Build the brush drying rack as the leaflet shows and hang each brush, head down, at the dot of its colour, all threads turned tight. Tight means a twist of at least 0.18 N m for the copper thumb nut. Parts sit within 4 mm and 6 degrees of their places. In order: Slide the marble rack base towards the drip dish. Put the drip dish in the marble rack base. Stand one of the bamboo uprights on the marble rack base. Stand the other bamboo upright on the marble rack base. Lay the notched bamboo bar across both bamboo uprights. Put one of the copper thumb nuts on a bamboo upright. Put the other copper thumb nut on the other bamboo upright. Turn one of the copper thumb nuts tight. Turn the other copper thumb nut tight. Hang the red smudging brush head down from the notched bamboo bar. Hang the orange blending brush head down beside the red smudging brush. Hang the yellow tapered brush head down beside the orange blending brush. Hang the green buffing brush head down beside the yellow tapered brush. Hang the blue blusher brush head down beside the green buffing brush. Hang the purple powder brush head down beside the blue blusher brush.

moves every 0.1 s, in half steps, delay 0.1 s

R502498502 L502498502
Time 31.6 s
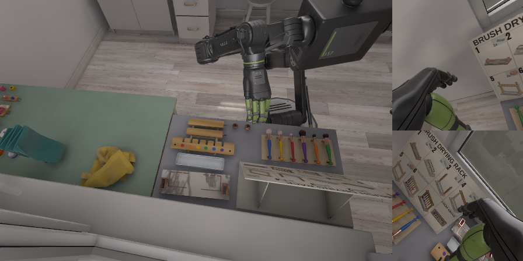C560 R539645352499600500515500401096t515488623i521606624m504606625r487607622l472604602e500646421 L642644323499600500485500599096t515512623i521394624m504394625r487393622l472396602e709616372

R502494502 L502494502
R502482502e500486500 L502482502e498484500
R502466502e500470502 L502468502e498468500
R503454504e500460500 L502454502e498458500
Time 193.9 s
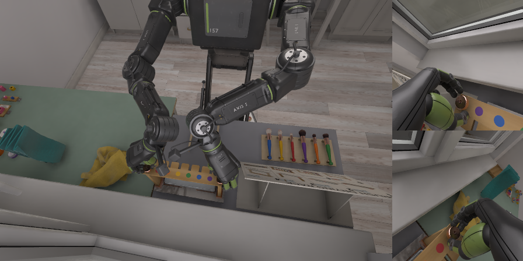C560 R444664308500600500401500484019t515529624i524563625m506562625r490543556l478542551e440630383 L506665296500600499439500579034t515477624i524429625m506429626r490459566l479461559e557609355

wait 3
L502498502
R503496504
L500498502
R502496502
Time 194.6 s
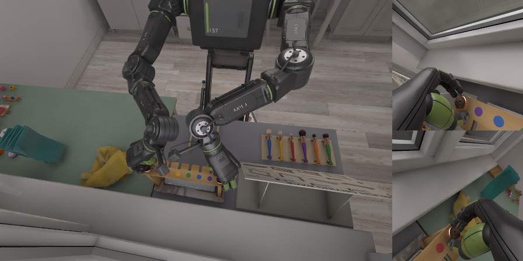C560 R444664308500600500401500483019t515529624i524563625m506562625r490543556l478542551e440630383 L505665295500600499439500579034t515477624i524429625m506429626r490459566l479461559e557609355

hold
Rt502513497m500495498 Lt500498500i500501500m500503500
Rt501506499i499497499m500497499 Lt500490500i500510500m500506500
R503494504t500499500i500501500m500501500 L504498501
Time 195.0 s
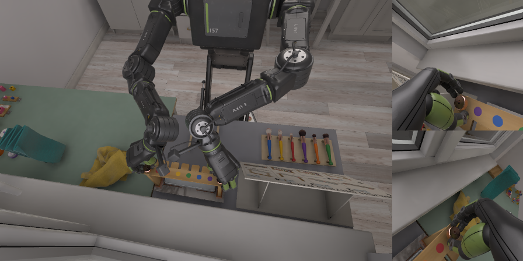C560 R444664308500600500401500483020t515528625i524563625m506562625r490543556l478542551e440630383 L505665295500600499439500579028t515475624i524431625m506432626r490459566l479461559e557609355

R503492504500490500500t500498500i500503500m500503500 Lt500496500i500505500m500506500
R503494504500474500500t500496500i500505500m500505500 Lm500501500
R501498504500456500500t500494500i500507500m500508500r500499502l500499502e459506520 L503498504500512502500t501494498i499503499m500503498r500500499
R501500504500442500500t500496500i500505500m500506500r500498506l500499503 L501498504500528500500t501487496i499505498m500504497r500500497l500500497
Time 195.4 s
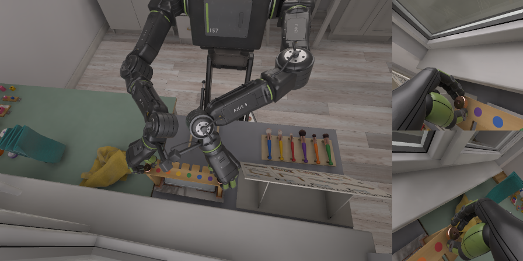C560 R444663308500600500406500465029t515524625i524568625m506568625r490543556l478541551e435630385 L505665295499600499442500581022t515472625i524436625m506435626r490459566l479461559e558609354

R501498504500430500500t500499500r500499505l501497504 L502498502500548500500t501489497m500504498e547494491
R502498502500422500500r500499503l501499505 L502498500500566500500r500500497
R502498502500416500500r500500502l500500503e442502543 L504498501500578500500i499506499m500505499r500500497l501499498
R503496504498414498500r500500502l500500503 L502498502500586502500t499489497m500506498l501499498
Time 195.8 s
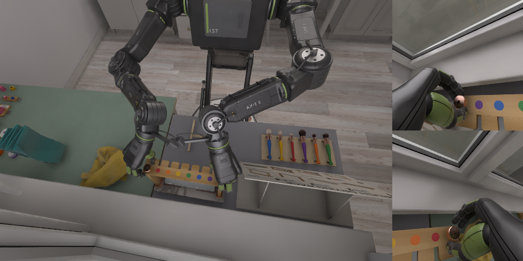C560 R444664308500600500440500420033t515523625i524571625m506571625r490541562l479539557e422632394 L505665295500600499484500599020t516470624i524436625m506435625r490459563l479460556e572607353

R501498504498414498500r500500502 L502500502500590502500t499487496i499507498r500500497l501499498e571504499
R500500502500414500500r500500502l500500502 L502500502500590502500i499507498m500506498r500500497l500500498
R500498502500418500500r500500502 L502500502500586500500l500500498
R498498500498426498500e491500507 L502500502500582502500r500499497l500500498e529510504
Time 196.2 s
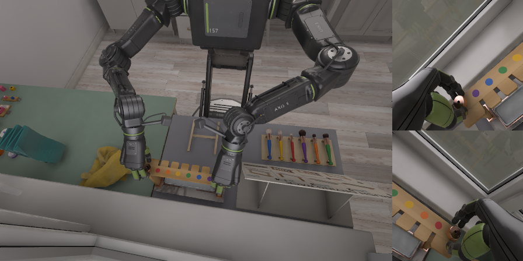C560 R444664308500600500493500400033t515523625i524571625m506571625r490541564l478539559e415632400 L505665295500600500541501591019t516470624i524437625m506435625r490459560l479459554e583608353

R498498500498430498500r500499501l501500501 L502498502500576502500l500499498
R500498502500430500500r500499501 L502498500500574500500
R500498502500430500500 L500500502500574500500r500499498
R500498502498428500500 L500498502500576502500
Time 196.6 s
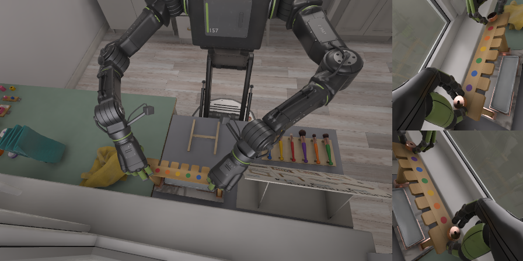C560 R444664308501600500551500414033t515523625i524571625m506571625r490540566l479539560e414631400 L505665295500600500587500549019t515470624i524437625m506435625r490458557l478459551e586614353

R500500502498426502500 L502498502500578500500
R503498504498442502500 L502498502498574500500
R503498504500472500500 L501498504498568500500
L501498506498548500500
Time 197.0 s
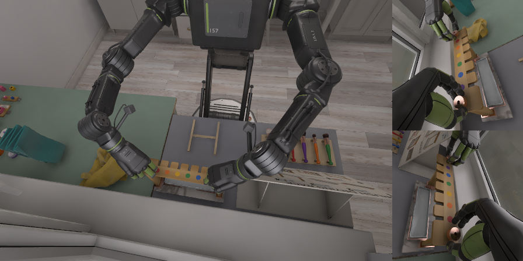C560 R444664308501600499580499440033t515523625i524571625m506571625r490540566l479539560e420629395 L505665295499600500600501503019t515470624i524437625m506435625r490458556l478459551e577618353

L501498506500522500500
hold
hold
L505498503498500500500
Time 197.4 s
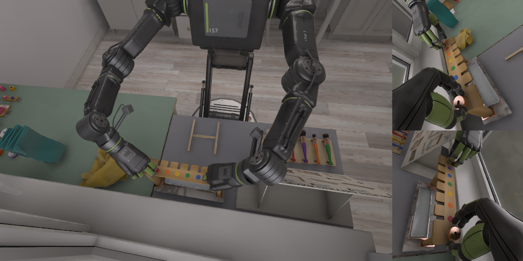C560 R444664308501600499580499440033t515523625i524571625m506571625r490540566l479539560e420629394 L505665295499600500599501487019t515470624i524437625m506435625r490458556l478459551e566617353

hold
hold
hold
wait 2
L503498506
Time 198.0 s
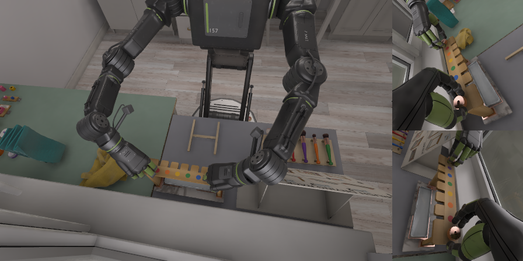C560 R444664308501600500580499440033t515523625i524571625m506571625r490540566l479539560e420629394 L505665295499600500599501487019t515470624i524437625m506435625r490458556l478459551e567617353

hold
hold
hold
R502496502t500506500i500490500m500490500 L503496506t499494499i500503499m500503499
R502498500 L503494504500498500500t501500500i500501500m500501500
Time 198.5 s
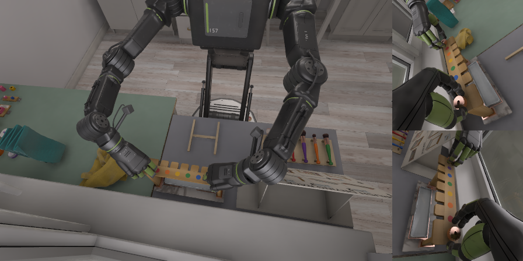C560 R444664308501600500580499440033t515523625i524571625m506571625r490540566l479539560e420629394 L505665295499600500599501487019t515470624i524437625m506435625r490458556l478459551e567617353

Rt500506500i500494500m500495500 L503494504500484500500t500502500i500498500m500498500
R502496502500502502500t500502500 L503496504500468500500t500504500i500496500m500496500e548498497
R503496504500516502500t500508498i499498499m500498499l500500499 L505498505500452500500t500504500i500495500m500495500
R503498504498532500500t501512496i499494498m500494497r500500497l500500497e477504520 L505496505500442500500
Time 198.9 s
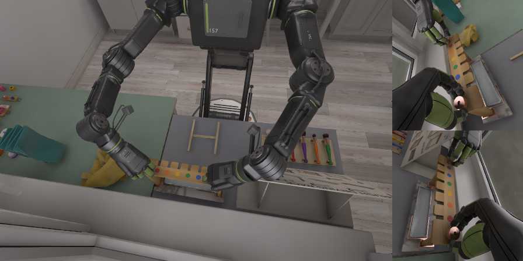C560 R444664308500600500580500440023t515527625i524564626m506564626r490540566l479539560e421628394 L505665295499600500600501499024t515473624i524435625m506433625r490458556l478459551e574617353

R503498504498548500500t501515496i499492498m500492497 L503496506500434500500i500497500r500500503l500501501
R502496502500558500500t502513496r500500497 L501498504500428502500t500501500r500501504l500502505
R502496502500566498500t503514496i499492498r500500497l501500498 L501498504500426502500t500501500r500502508
R502496502500570498500l501501498 L501498504500426500500l500501503
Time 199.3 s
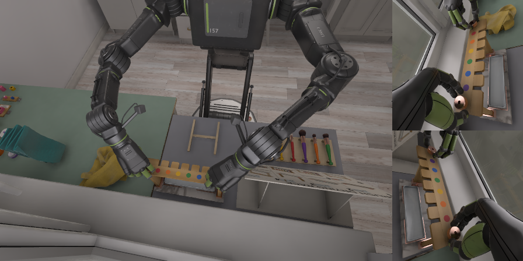C560 R444664308500600500551500414019t514529624i524563626m506564625r490540563l479539557e414630400 L506665295500600499586501551031t515476624i524430625m506429626r490459559l478460554e588611353

R502496502500576498500r500500497l501501498 L500498502500424500500t500501500l500500502e490484498
R504496501500580500500m500492497r500500497l500500498 L500498502500422502500r500500502
R504496501500584500500 L502498502500418502500i500499500r500500502l501500502
R504496501500586500500t504514496r499501497l500500498 L502496500500414500500
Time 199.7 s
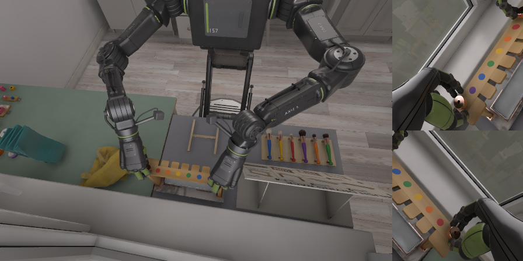C560 R444664308500600500495500400019t514529624i525563625m506563625r491540559l479540554e414631400 L505665296499600500544501590032t515477624i524430625m506429626r490460565l478461557e584608353

R502496502500588500500 L502498500500412500500l500500502
R502496500500590500500 L502498500500412500500l500500502e421492500
R502496500500592500500r500501499l500501498 L502498502500412500500
R500496502502590500500e571488447 L502496502500412500500
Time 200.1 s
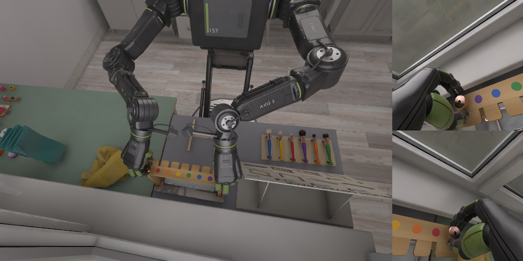C560 R444664307500600499441499419019t515529624i525563625m506563625r490541557l479540553e421631394 L505665295499600500489500599033t515477624i524429625m506429626r490460566l478461559e574607353

R501496504502586500500 L503498504502420500500
R503496504500576500500r500502499 L501498504502452500500
R503498504500560500500 L501500506500484498500
R503496504502532502500
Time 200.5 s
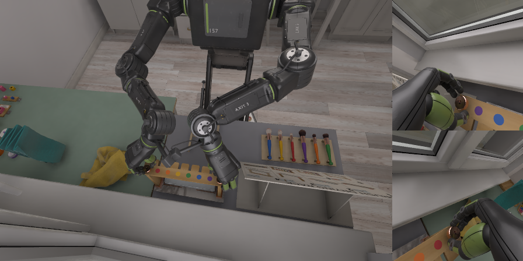C560 R443664307501600499405500469019t515529624i525563626m506563625r490542556l478541551e435630385 L505665295499600500440499580033t515477624i524429625m506429626r490460566l479461560e558608354

R503496504502510502500
hold
hold
hold
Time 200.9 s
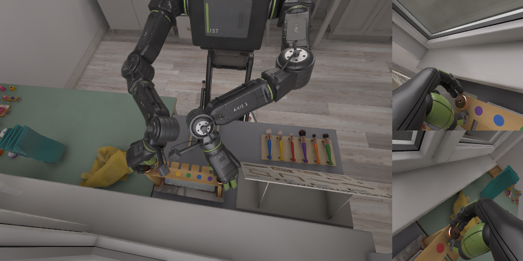C560 R444664308500600500401500484019t515529624i525563626m506563625r490543556l478541551e440629383 L505665296500600499439500579033t515477624i524429625m506429626r490460566l479461560e557608355

hold
L502498500
L502496498
hold
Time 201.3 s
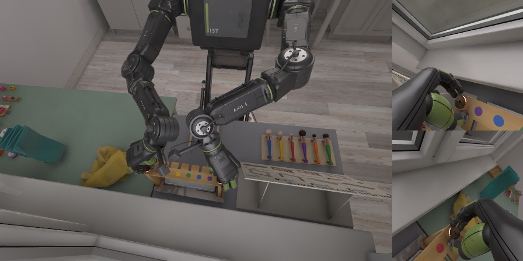C560 R444664308500600500401500483019t515529624i525563626m506563625r490543556l478541551e440629383 L505665295500600500439500579033t515477624i524429625m506429626r490460566l479461560e557608355

hold
Rt503513497m499494498l500501500 Lt500499500i500501500m500502500
R503496504t502506499i499496499m500497499 Lt500490500i500510500m500506500
R503494504500498500500t500499500i500501500m501500500l500499500 L502498502500500502500
R503494504500484500500t500498500i500503500m500503500l500499500 Lt500496500i499506500m500506500
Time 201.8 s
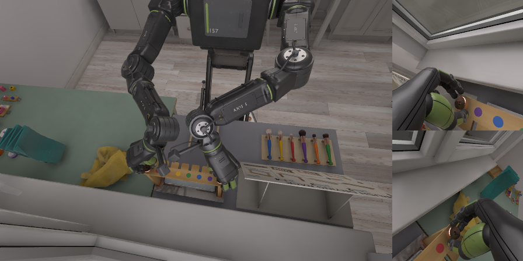C560 R444664308500600500402500483021t515527625i525563626m507563625r490543556l478542551e439629383 L505665295499600500439500579021t515471625i524436626m506433626r490460566l479461560e557608355

R501496504500468500500t500496500i500505500m500505500 L503498504500502500500m500501500
R501498504500454500500t500495500i500508500m500507500r500498502l501500501 L503498504500516500500t501494498i499503499m500503498r500500499l500500499
R500498502500440500500i499506500m500505500r500499504l501499505e446504530 L503498504500532500500t501487496i499505498m500504497r500500497l500500497
R502498502500426500500t500499500i499503500r500497505l501499504 L504498501500554500500t501485496i499507498m500506498l501500497
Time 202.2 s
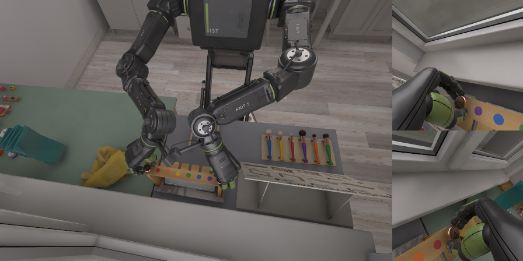C560 R444664308500600500413500451033t515523625i525571626m507570625r490542558l478541552e430630387 L505665295499600500449500586020t516471624i524436626m506435625r490460565l479461559e561608354

R503498504500418498500r500499506l500499503 L504498501500572500500m500506498r500500497e571490491
R503498504500414498500l500499504 L504498501500582500500i499508498r500500497l501499498
R503498504498414500500r500500504 L503500504500588502500t500487496l500500498
R500498502498414500500l501500504 L502500502500590502500r500500497l500500498
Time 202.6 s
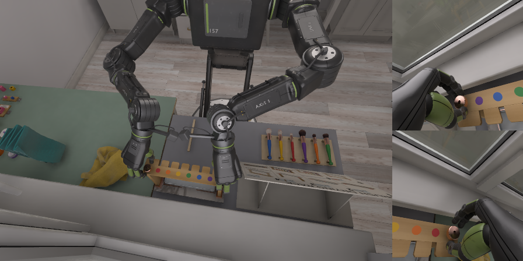C560 R444664308500600500458500409033t515523625i524571626m506571625r490540564l478539558e417631397 L505665295500600500506500600019t516470624i524436626m506435625r491460561l479460555e577607353

R500498502500416498500r500500502e468494529 L502500502500590502500r500500497l500500498e557510503
R500498502500420498500 L500500502500586502500
R498498500498426500500 L502500500498578502500t499487496r499499497l500499498e524512500
R498500500498430500500 L502500500498574502500
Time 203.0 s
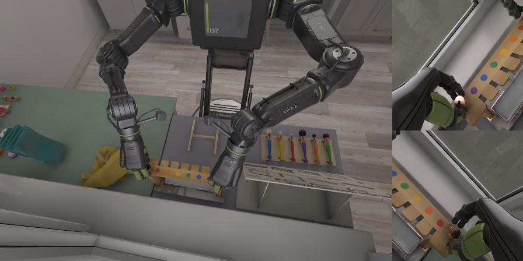C560 R444664308500600500511500401033t515523625i524571626m506571625r490540566l479539560e413630401 L505665295499600500558501581019t516470624i524436625m506435625r491460559l479460553e586609353

R498498502500432500500 L502500502500574500500
R500498502500430500500 L500500502500574500500r500499499l500499499
R502498502500428500500 L500498502500576500500
R502500502500428502500 L502498502498578500500
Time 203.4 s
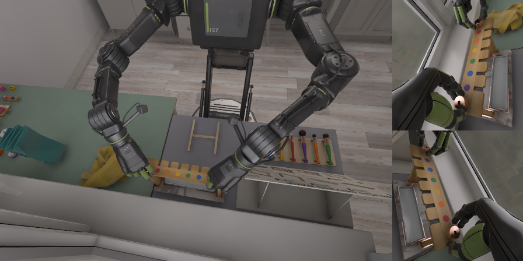C560 R444664308500600500565500424033t515523625i524571626m506571625r490540566l479539560e416629398 L505665295499600500595501533019t515470624i524437625m506435625r490459557l478459552e583616353

R503498504498450500500 L500498502498574500500r500498499l500500499
R503496504498478500500 L501498504498564500500
L501498506498542500500
hold
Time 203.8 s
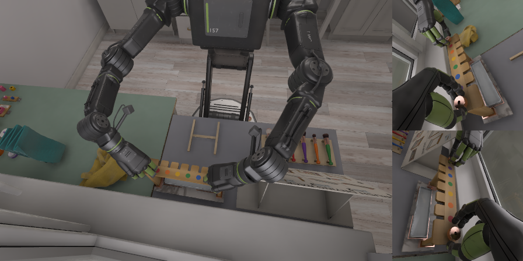C560 R444664308501600499581499441033t515523625i524571626m506571625r490540566l479539560e419628394 L505665295498600500600502490019t515470624i524437625m506435625r490457556l478458551e571617353

hold
hold
L503498504
hold
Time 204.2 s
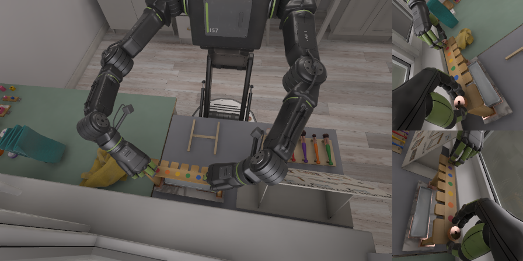C560 R444664308500600499581499441033t515523625i524571626m506571625r490540566l479539560e419628394 L505665295499600499599501487019t515470624i524437625m506435625r490457556l478459551e567617353

R500498502
R500500502
hold
R503498504
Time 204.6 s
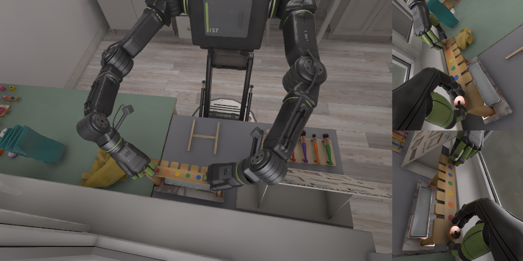C560 R444664308500600499581499441033t515523625i524571626m506571625r490540566l479539560e420628394 L505665295499600499599501487019t515470624i524437625m506435625r490457556l478459551e567617353

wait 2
R502496502t500505500i500494500m500495500 L503496506t501492498i499504499m500503499
R504494499 L503494504500498500500t500499500i500501500m500501500
R504494499502500500500t500505500i500494500m500495500 L503496504500484500500t500502500i500498500m500498500
R504496501502504500500t500505500i500494500m500495500 L503496506500468500500t500504500i500496500m500496500
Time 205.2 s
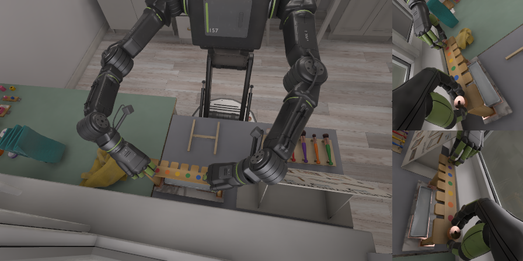C560 R444664308500600499581499441025t515527625i524566626m506567625r490540566l479539560e420627394 L505665295499600499599501489021t515471624i524436626m506435626r490457556l478459551e570617353

R505496503500516500500t499500500i500499500m500495500 L505498505500452500500t500505500i500493500m500494500r500501501l500501501e566496498
R505498503498530500500t500505499i499497499m500498499l500500499 L505498505500442500500t500505500m500496500r500501502
R503498504500548500500t501512497i499495498m500497498r500500497l500500497 L503498506500434502500r500502506l501502505
R503498504500560500500t502514496i499494498 L501498504500428502500r500501504l501501504
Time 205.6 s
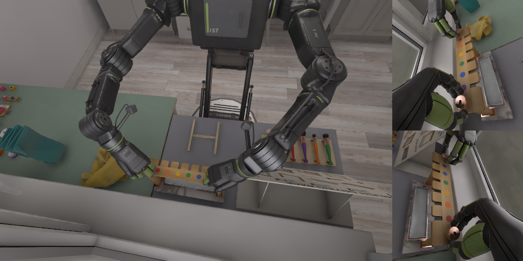C560 R444664308500600500570500428022t514527625i524564626m506564625r490540566l479539559e416629398 L506665295500600499596500526032t514476624i524429626m506429625r490458557l478459552e584615353

R502496502500566500500t503510497i499496498r500500497 L501498504500426502500t501500500r500503504
R502496502500570500500t503511497i499494498m499495498r500500497l501500498 L503498504500426502500r500502503l500500502
R502496502500576500500m499494498l501501498e493494505 L503498504502426500500r500501503e494488499
R504496501500582500500t503511497i499493499r500500497l501501498e500494498 L502498502502418500500r500500502l500500502e477508497
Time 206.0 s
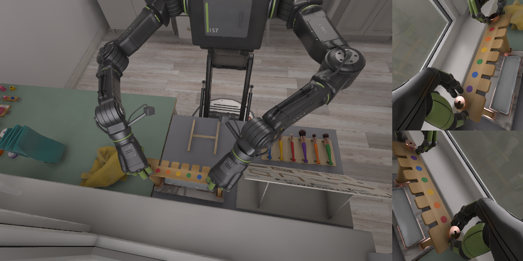C560 R444664308500600500533500405020t514529624i524564625m506565625r490540562l479539557e413630401 L505665295499600499574501568033t515477624i524429626m506429625r490461562l478460556e588610353

R504496501500586500500t504513497i499492498m500494498r500500497l500500498 L500498502500414500500r500500502
R504496501500590500500t504514496m500494498l500500498 L500498502500412500500r500499502l500500502
R502496502500590500500t504515496r499501497l500500498 L502496500500412500500
R500496500500592500500i498492498l500501498 L502498500500410500500
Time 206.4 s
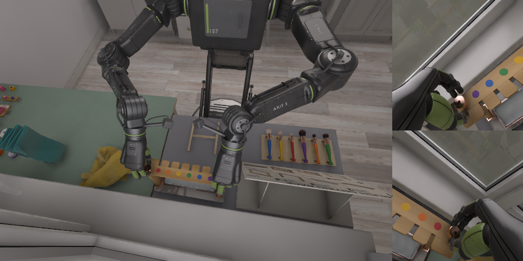C560 R444664308500600500470500405019t515529624i524564625m506563625r491540559l479540554e415630398 L505665296499600500521500598033t515477624i524429626m506429625r490461565l478461558e581610353

R502496500500592500500 L502498502500410500500l501500501e411500503
R502496502502592500500r500501499l500501499 L503498504500410500500
R503496504502586500500 L501498504500422500500
R503498504502574500500 L501500506502456500500
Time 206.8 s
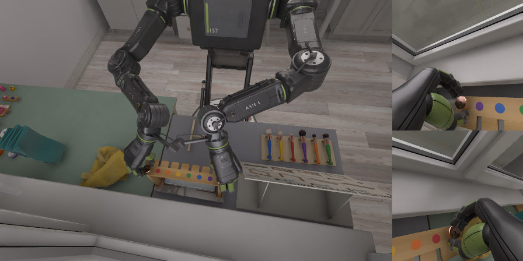C560 R444664307501600499417500445019t515530624i524564626m506563625r490541557l478541552e428629389 L506665295499600499456500590033t515477624i524429626m506429625r490460566l479461559e565610353

R503498506500558502500r500502499
R503496506500532502500
hold
hold
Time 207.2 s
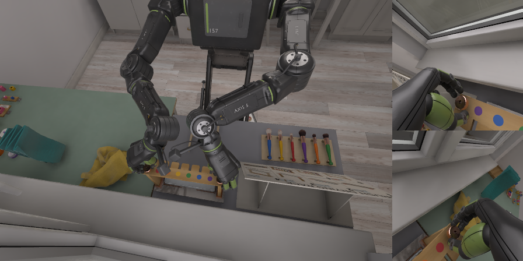C560 R444664308500600499401500484019t515530624i524564626m506563625r490543556l478541551e439628383 L506665295499600500439499579033t515477624i524429626m506429625r490460566l479461559e558611354

hold
hold
hold
Rt502509498i499494499m500496499 L502498500t500492500i500507500m500508500
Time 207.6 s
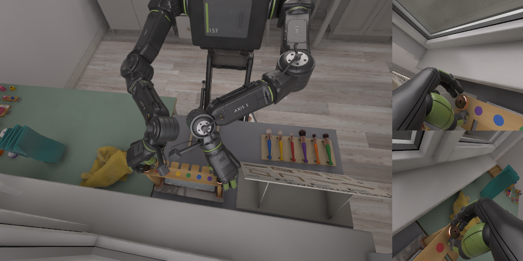C560 R444664308500600500401500484019t515530624i524564626m506563625r490543556l478541551e439628383 L505665296499600500439499580033t515477624i524429626m506429625r490460566l479461559e558611354

R502494502500498500500t500502500i500499500m500499500 L502500500498500498500t500490500m500510500
R501494504500484500500t500498500i500502500m500502500e486494502 Lt500496500i500507500m500505500
R501496504500468500500t500497500i500504500m500504500 L502498502500502500500i500502500
R501496504500452500500t500495500i500507500m500506500r500499501l500500501 L502498502500516500500t501495498i499504498m500503498r500500499
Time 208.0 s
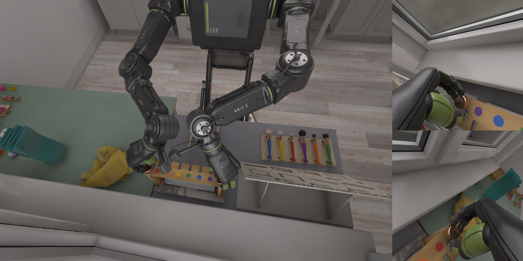C560 R444664308500600500403500476023t515527625i524566626m506565625r490543556l478541551e438628383 L506665295500600499440501580022t515472625i524435626m506435626r490460566l479461559e558611355

R503498504500440500500t500495500m500505500r500498504 L502500502500532500500t501488497i499505498m500505498r500500497l500500497
R502500502500428500500t500497500i500503499r500499503l500498505 L502498502500552500500t501490497e553492490
R502500502500418500500r500498506l500499503 L502498502500570500500r500500497
R503498504500414498500i500499500r500499504l501497504 L504498501500582500500t499490498i499505499r500500497l501499498
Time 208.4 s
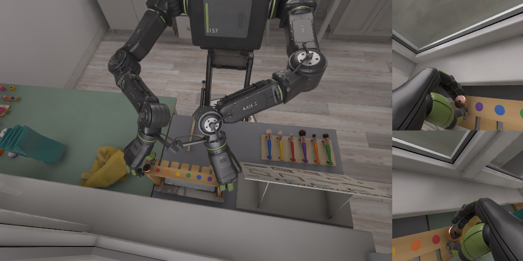C560 R444664308500600500425500433033t515523624i524571625m506570625r490542559l478540554e426629390 L505665295500600499466501594020t516471624i524436625m506436625r490460563l479461557e565610353

R501498504500414498500l501499503e448498542 L502498502500588500500t499491498l501499498
R500498502500414500500r500500502l501499503 L502500502500590500500t499489497i499506498m500505498r500500497l500499498
R500498502500414500500r500500502 L502500502502590502500t499488497i499507498r500500497l500500498e557506503
R500498502500420498500r500500502l500500502 L502500500502586502500t499487496m500506498l500500498
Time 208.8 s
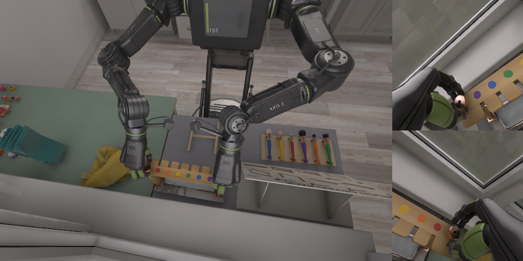C560 R444664308499600500481500402033t515523624i524571626m506570625r490540563l479539558e415629399 L506665295500600499531501595019t516471624i524436625m506436625r491460560l479459554e581611353

R498498500498426498500r500500502 L500500500500578502500r499499498l500499498e525508504
R498498500498428498500 L500498502500574500500l500499498
R498500502500430500500 L502498502500576500500r500499498
R500500502500428500500 L500500502500578500500t498491498i499505499m500504499r500499499
